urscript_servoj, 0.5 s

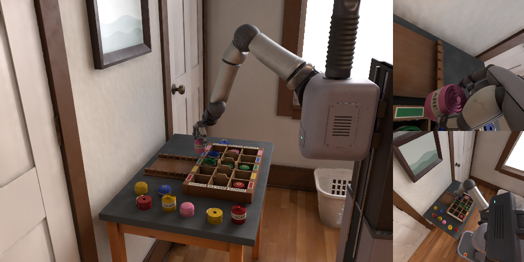R joints 130 21 -20 106 29 17 -13, 470 -401 120, 0 0 -100, 70 -72 0, 28, tips 13 11 104, 13 66 105, 5 38 53, -9 36 47. Torso joints 765. Base. Camera 281 902 679, 14 -92 -36, -99 -15 -2
servoj([2.2651, 0.3690, -0.3428, 1.8568, 0.5134, 0.3009, -0.2237])
rq_move(165)
set_thumb([0.013, 0.011, 0.104])
set_index([0.013, 0.066, 0.105])
set_middle([0.005, 0.038, 0.053])
set_ring([-0.009, 0.036, 0.047])
set_torso([0.765])
set_base([0.000, 0.000, 0.0000])

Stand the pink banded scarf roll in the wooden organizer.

servoj([2.3516, 0.6725, -0.5035, 1.7840, 0.3324, 0.2879, -0.2560])
rq_move(213)
set_thumb([0.014, 0.022, 0.104])
set_index([0.014, 0.055, 0.104])
set_base([0.000, 0.000, 0.0001])
